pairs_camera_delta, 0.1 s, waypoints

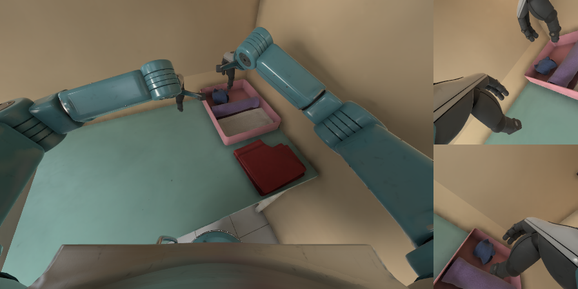R 41 -260 574, -10 36 93, -18 -92 34, 59, tips 15 10 125, 21 84 125, 4 84 125. L -132 -163 530, -10 36 93, 11 93 -35, 58, tips 15 -10 124, 21 -83 126, 4 -83 126. Base. Head 0 55. Camera 1332, 0 -57 -82

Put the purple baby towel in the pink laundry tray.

done
